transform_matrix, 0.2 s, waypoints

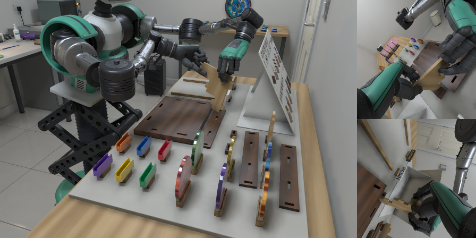R 492 5 162, 83 -32 -46, 36 93 -1, 3, tips 15 37 125, 24 55 125, 6 56 125, -10 41 58, -21 40 53. L 575 -28 160, -2 -3 -100, 39 92 -4, 7, tips 16 -34 125, 23 -57 125, 6 -56 125, -10 -43 56, -22 -42 51. Base. Camera 717 -1011 501, -27 84 -46, 95 31 1
right matrix: -0.434 0.356 0.828 0.492 0.158 0.935 -0.319 0.005 -0.887 -0.008 -0.462 0.162; gripper: 0.003; thumb: 0.015 0.037 0.125; index: 0.024 0.055 0.125; middle: 0.006 0.056 0.125; ring: -0.010 0.041 0.058; little: -0.021 0.040 0.053
left matrix: -0.920 0.393 -0.017 0.575 0.393 0.919 -0.032 -0.028 0.003 -0.036 -0.999 0.160; gripper: 0.007; thumb: 0.016 -0.034 0.125; index: 0.023 -0.057 0.125; middle: 0.006 -0.056 0.125; ring: -0.010 -0.043 0.056; little: -0.022 -0.042 0.051
base: 0.000 0.000 0.000

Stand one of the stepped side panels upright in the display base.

right matrix: -0.434 0.355 0.828 0.492 0.158 0.935 -0.319 0.005 -0.887 -0.008 -0.462 0.162; gripper: 0.000; thumb: 0.017 0.058 0.117; index: 0.022 0.044 0.121; middle: 0.005 0.047 0.120; ring: -0.010 0.041 0.056; little: -0.021 0.041 0.053
left matrix: -0.920 0.393 -0.017 0.575 0.393 0.919 -0.032 -0.028 0.003 -0.036 -0.999 0.164; gripper: 0.020; thumb: 0.016 -0.026 0.125; index: 0.023 -0.066 0.125; middle: 0.006 -0.066 0.125; ring: -0.010 -0.041 0.059; little: -0.021 -0.041 0.051
base: 0.001 0.000 0.001
